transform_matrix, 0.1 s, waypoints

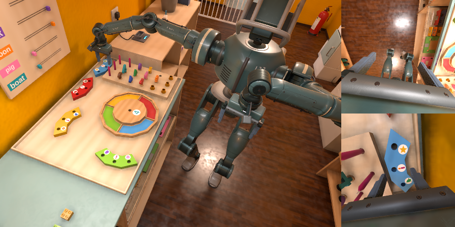R 179 -800 64, -1 0 -100, 24 -97 0, 62. L 407 88 316, 0 0 -100, 0 -100 0, 110. Base. Camera 971 99 911, -60 -29 -75, -53 84 10
right matrix: 0.971 0.237 -0.013 0.179 0.237 -0.972 -0.004 -0.800 -0.013 0.001 -1.000 0.064; gripper: 0.062
left matrix: 1.000 0.001 0.000 0.407 0.001 -1.000 0.000 0.088 0.000 0.000 -1.000 0.316; gripper: 0.110
base: 0.000 0.000 0.000

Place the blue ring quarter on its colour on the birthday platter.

right matrix: 0.967 0.253 -0.011 0.182 0.253 -0.967 -0.008 -0.799 -0.013 0.005 -1.000 0.049
left matrix: 1.000 0.001 0.000 0.407 0.001 -1.000 0.000 0.089 0.000 0.000 -1.000 0.316
base: 0.000 0.000 0.001
